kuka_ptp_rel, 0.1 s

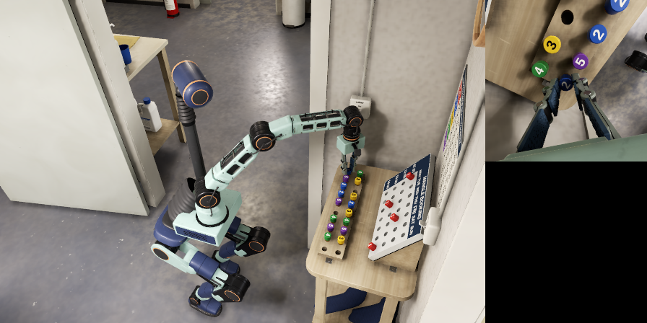R joints -30 39 -1 52 1 88 74, 558 304 833, 1 2 -100, -70 -71 -2, 24. Torso joints 53. Base. Camera 748 -1003 2115, -34 65 -68, 92 38 -10

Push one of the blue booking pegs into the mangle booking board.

PTP_REL {A1 -0.19, A2 -0.29, A3 -0.11, A4 -0.65, A5 -0.22, A6 0.70, A7 0.12}
GRIP(0.3)
